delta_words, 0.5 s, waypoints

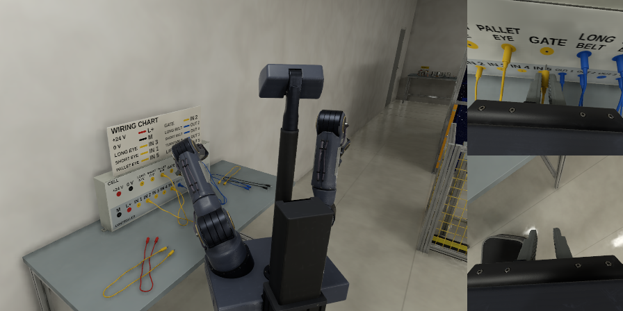R 453 636 1354, -17 93 34, 90 0 44, 26. L -287 700 1504, -58 71 41, 58 1 81, 11. Base. Camera 890, 1 37 93, 100 -2 0

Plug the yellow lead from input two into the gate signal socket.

R right 0 L left 20 up 4 away 14 tipaway 0 close 11 B500500500
